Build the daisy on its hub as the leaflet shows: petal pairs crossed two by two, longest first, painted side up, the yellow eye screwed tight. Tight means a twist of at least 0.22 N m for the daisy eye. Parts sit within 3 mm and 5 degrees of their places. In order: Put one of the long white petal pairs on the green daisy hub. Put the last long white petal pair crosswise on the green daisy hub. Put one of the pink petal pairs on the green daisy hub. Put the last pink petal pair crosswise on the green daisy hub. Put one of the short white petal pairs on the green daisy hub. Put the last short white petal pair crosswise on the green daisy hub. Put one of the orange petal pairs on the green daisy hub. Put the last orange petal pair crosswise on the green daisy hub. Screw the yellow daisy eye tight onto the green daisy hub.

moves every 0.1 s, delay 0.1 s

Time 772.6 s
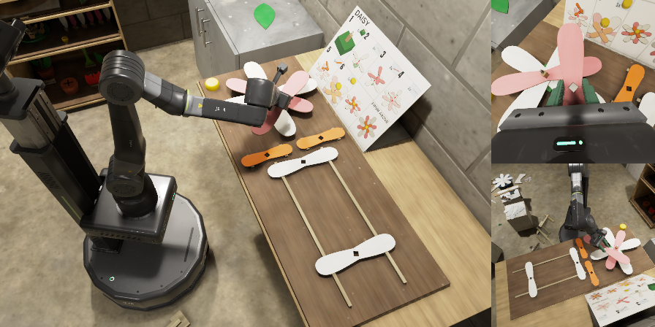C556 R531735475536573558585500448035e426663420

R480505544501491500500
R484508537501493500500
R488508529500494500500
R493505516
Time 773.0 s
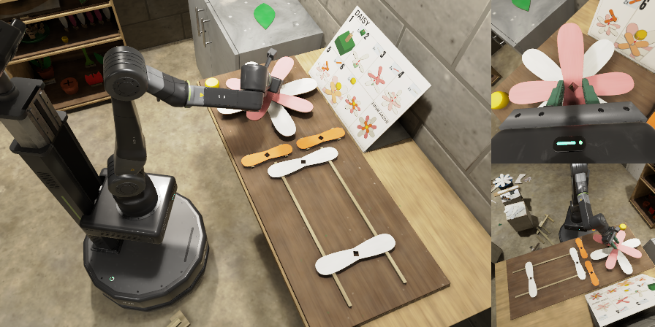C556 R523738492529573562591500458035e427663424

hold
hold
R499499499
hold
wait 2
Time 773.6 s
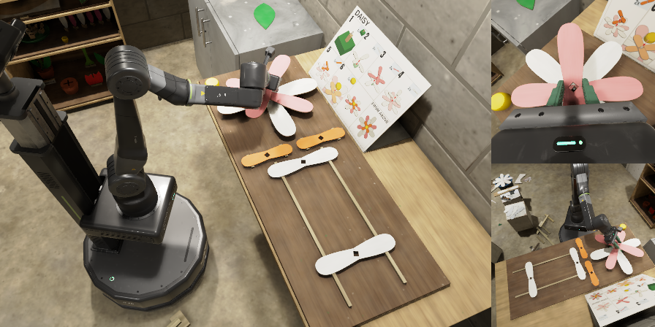C556 R522739495527573563592500460035e428663425

R500499499
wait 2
R499499499
hold
R499500499
R499502499
R499503498
R499504499
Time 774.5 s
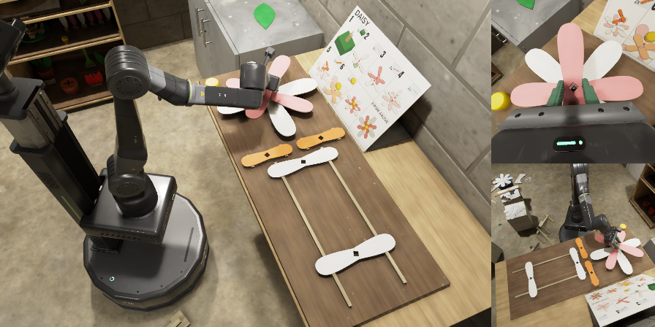C556 R522739495527573563592500460035e428664425

R499504499
R499505500
R499504499
R499504499
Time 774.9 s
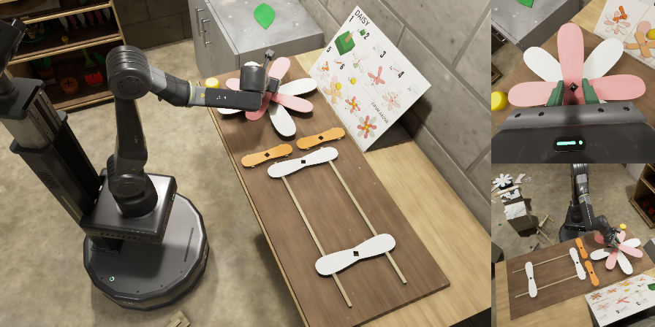C556 R522741495527573563592500460035e429664425

R499504499
R500505500
R500504500
R499504500
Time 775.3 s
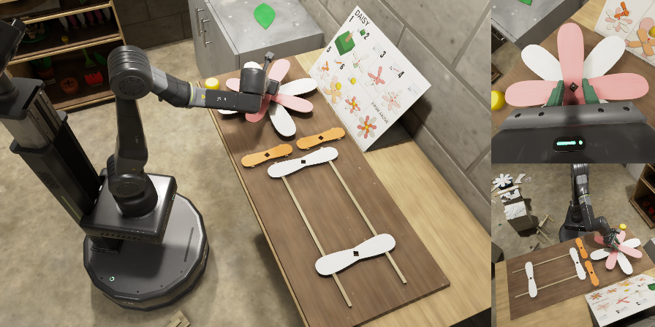C556 R522744494527573563592500460035e429664425

R499504500
R499505500
R499505499
R499505499
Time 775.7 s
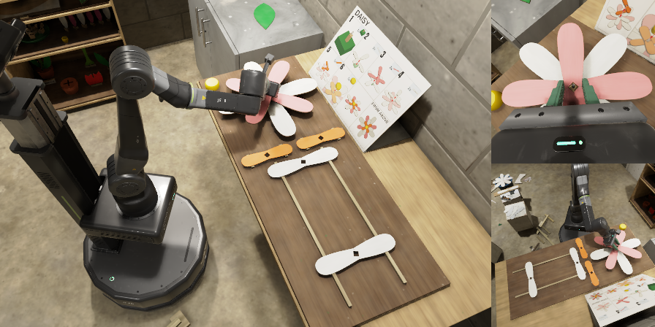C556 R522746495528573563592500460035e430664426

R499504499
R499504500
R499504500
R499505499
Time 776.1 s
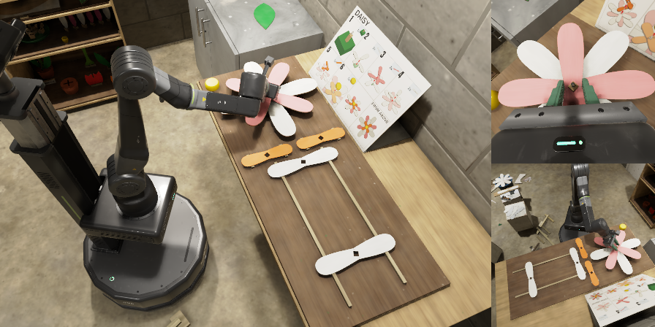C556 R522748495528573563592500460035e431664426

R499503499500500500514
R499502499500500500513
hold
hold
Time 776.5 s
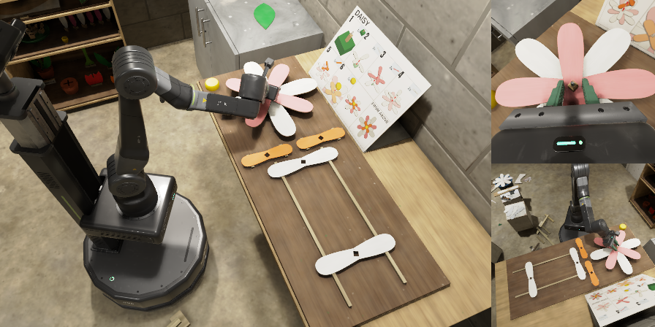C556 R522749494528573563592500460036e432665426

hold
hold
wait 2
R499494498500500500504
R497488494
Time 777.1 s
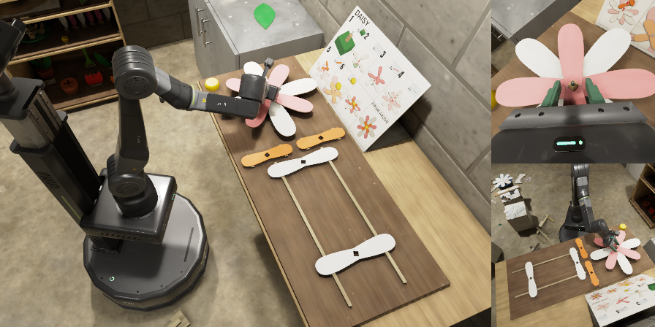C556 R522749494527573563592500460048e432665426

R495480489
R494475483
R498478474500504500500
R505486466500508500500
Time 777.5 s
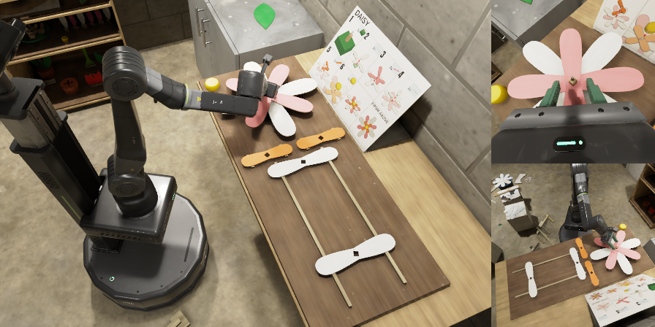C556 R520741489528573562591500459052e426663424

R512493459499512500500
R516498454499515501500
R519503450500517501500
R522507448500518500500
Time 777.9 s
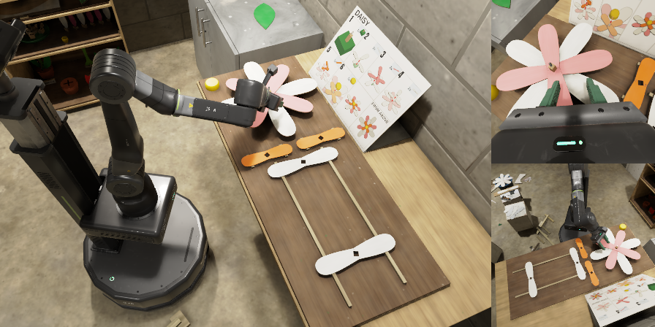C556 R526738471539573556582500443052e421662420

R523510448499519500500
R523512448499519500500
R522513448500519500500
R522514449500519499500
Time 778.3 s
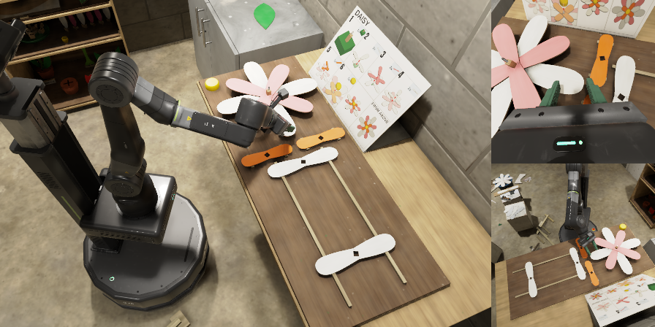C556 R536743448552574543564501423052e422662417

R521514452499518499500
R519513457499516500500
R515511464500513500500
R511509472500510499500
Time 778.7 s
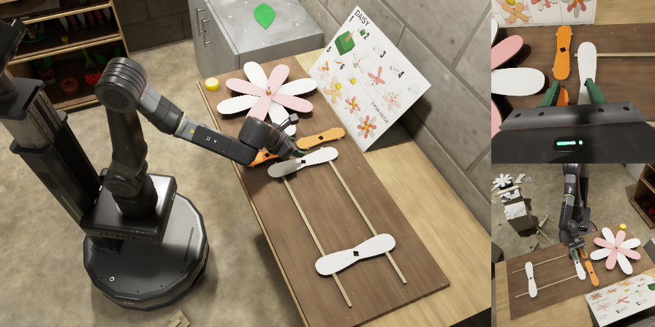C556 R544749429561574530543501410052e427663414

R506505484499506499500
hold
hold
hold
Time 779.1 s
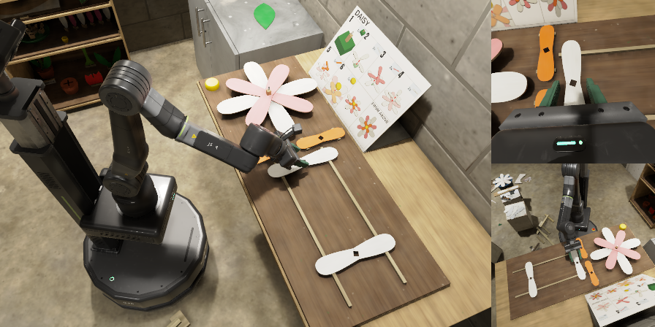C556 R546751423564573525537500407052e429664412

hold
R502506502
R505513503
R507516503
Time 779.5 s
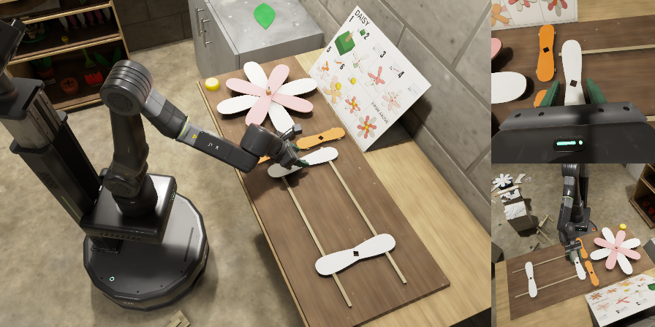C556 R547752424564573525536500407052e430664412

R507514503
R505509503
R502505502
hold
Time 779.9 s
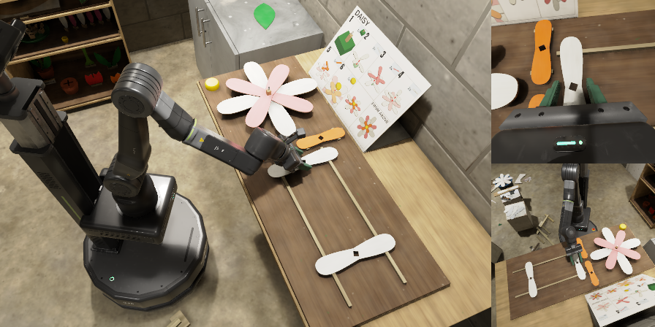C556 R550758425564573525537500407052e436666412

R499500500
hold
R500500500500500500460
R500500500501500500460
R499499500500500500460
R499499500500500500460
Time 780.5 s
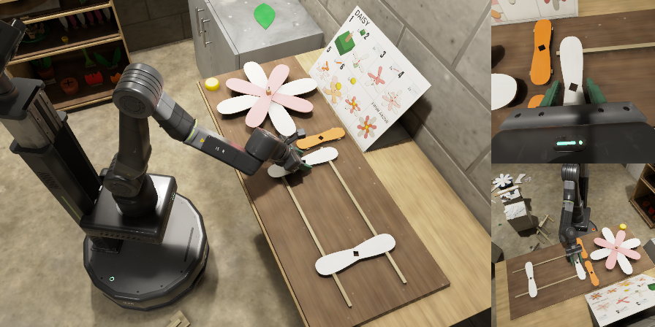C556 R550758425564573525537500407047e436666412

R499499500500500500490
R499500500500500500490
R499499500500500500490
hold
hold
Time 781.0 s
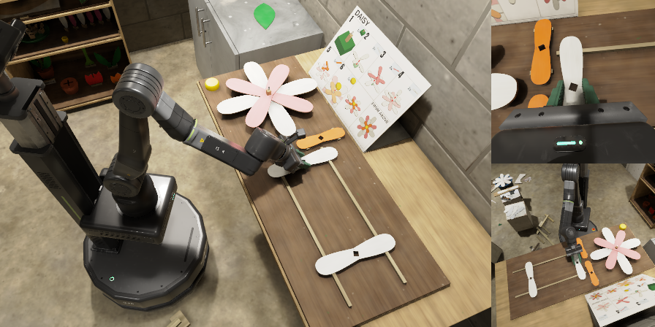C556 R550758425563573525536500407034e436666412

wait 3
R499493500
R500486501500501499500
R502480503502503496500
R505479506505506493500
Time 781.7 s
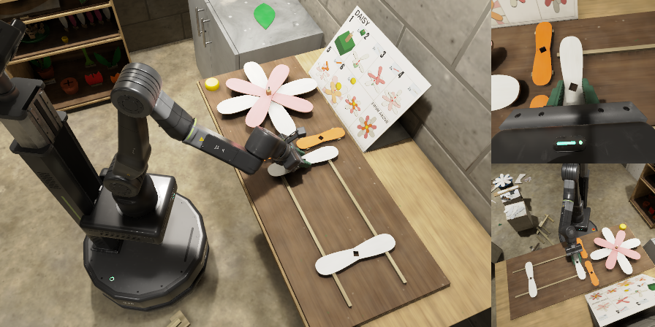C556 R550755425564573525536500407034e435665412

R506480511506510490500
R505482516505513489500
R502485520502515490500
R499485522500516491500
